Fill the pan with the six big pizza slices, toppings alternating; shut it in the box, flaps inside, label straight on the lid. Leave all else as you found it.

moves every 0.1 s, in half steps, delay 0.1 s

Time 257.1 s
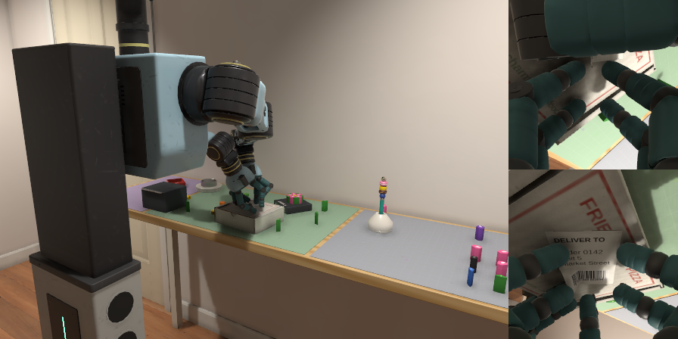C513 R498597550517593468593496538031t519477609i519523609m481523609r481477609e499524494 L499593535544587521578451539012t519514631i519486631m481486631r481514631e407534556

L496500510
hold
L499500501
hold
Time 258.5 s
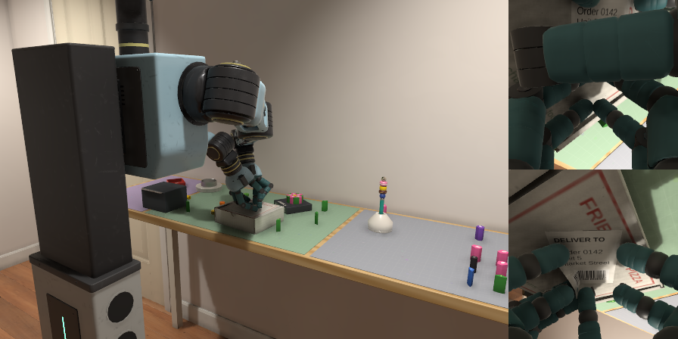C513 R498597550517593468593496538031t519476609i519523609m481523609r481477609e499524494 L498593537544587521578451539003t519512631i519493630m481493631r481508631e405533557

Lt500485494i500518491m500518490r500483490
Lt500479489i500528483m500527482r500473482
Li500528481m500527481r500473481
Lr500473482
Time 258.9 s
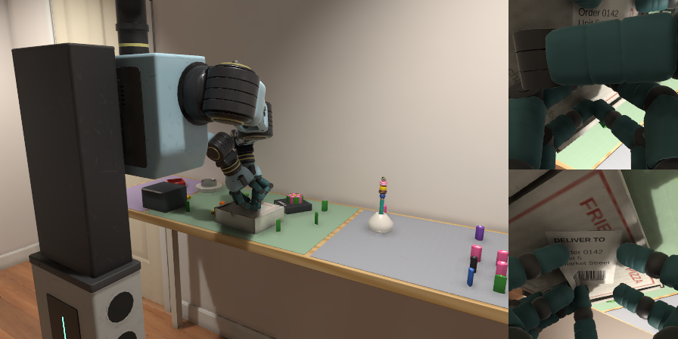C513 R498597550517593468593496538031t519477609i519523609m481523609r481477609e499524494 L498593537544587521578451539000t519507630i519495630m481495630r481505630e405533557

hold
Li500527482
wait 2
R497498497
R496496501
R497490506503500500500t500500501
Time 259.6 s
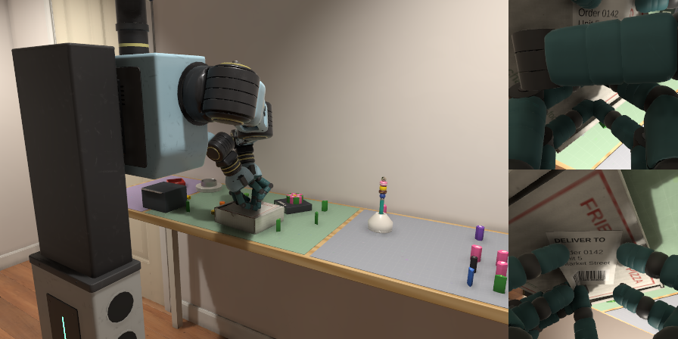C513 R498597550517593468593496538031t519476609i519523609m481523609r481477609e499524494 L498593537544587521578451539000t519506629i519496629m481495630r481505630e405533557

R503486508504500501500i500499500m500499500
R514480517511506503500t500503498i500496498m500496498r500503498
R526478525517514506500t500504498i500495498m500495498r500505498
R537478536524536507500t500501499i500499500m500499500r500501500
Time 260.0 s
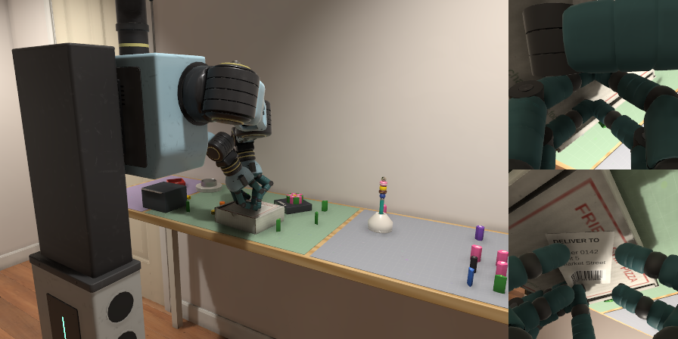C513 R499595553515595471593496536028t519478609i519522608m481521608r481478608e498523495 L498593537544587521578451539000t519506629i519496629m481495630r481505630e405533557

R544484541528560508500t500502499i500498499m500498499r500502499
R548490536530578507500t500500501i500500501m500501501r500499501
R545494528528588505500t500502500i500498500m500498500r500502500
R541498510524598501500t500504501i500497501m500497501r500503501
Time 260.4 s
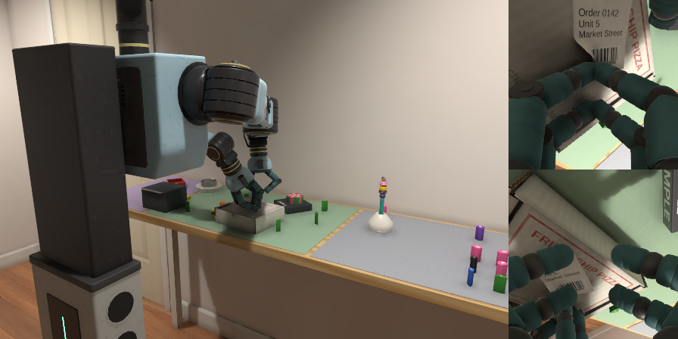C513 R507593560503599484600496496024t519480609i519520608m481520608r481480608e505521494 L498593537544587521578451539000t519506629i519496629m481495630r481505630e405533557

R537502491521604498500t500501500i500499500m500499500r500501500
R532506470517610497500t500502499i500496499m500496499r500504499
R529510456516612496500t500501500i500499500m500499500r500501500
R525512449511608497500t500503499i500497499m500497499r500503499
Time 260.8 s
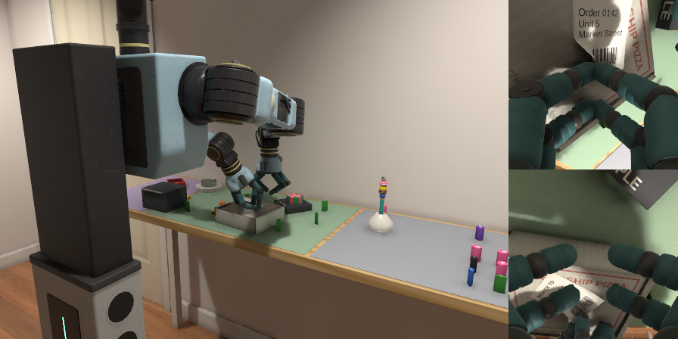C513 R512594559499600494584498446019t519482608i519517608m481517608r481482608e518521489 L498593537544587521578451539000t519506629i519496629m481495630r481505630e405533557

R518512450508596497500t500500501i500500501m500500501r500500501
R511516460506574497500t500501499i500497499m500497499r500503499
R505522472503550497500t500500501i500500501m500500501r500500501
R503526483501528499500t500502499i500497499m500497499r500503499
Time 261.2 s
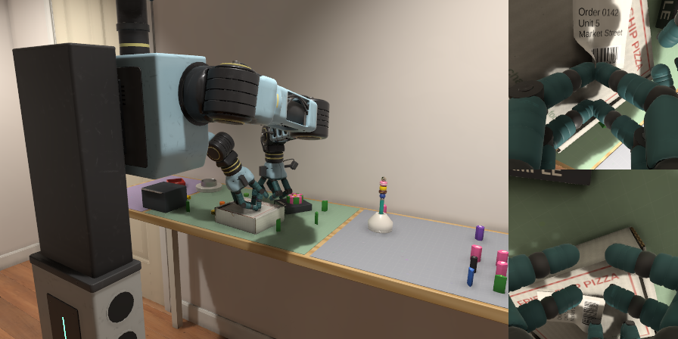C513 R515596552500600500547500412016t519484608i519515608m481515608r481484608e532522480 L498593537544587521578451539000t519506629i519496629m481495630r481505630e405533557

R499528490t500500501i500501501m500501501r500500501
R497520494
hold
hold
